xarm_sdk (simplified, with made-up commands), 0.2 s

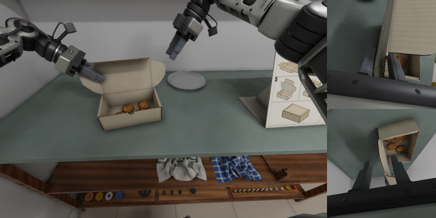R 583 -159 208, 1 53 -85, -100 -1 -2, 40. L 584 102 148, 1 -74 -67, -100 -1 0, 26. Base. Camera 121 -19 365, 72 -17 -67, -23 -97 0
right.set_servo_cartesian([583.2, -159.1, 207.9, -178.9, 32.1, -89.1])
right.set_gripper_position(306)
left.set_servo_cartesian([584.3, 101.7, 148.3, 179.9, -48.1, -89.1])
left.set_gripper_position(202)
base.move(0.0, 0.0, 0.0)

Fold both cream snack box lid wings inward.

right.set_servo_cartesian([583.3, -158.9, 208.0, -178.9, 32.1, -89.1])
left.set_servo_cartesian([583.1, 100.9, 148.3, 179.9, -48.1, -89.1])
base.move(-0.1, 0.1, 0.0)
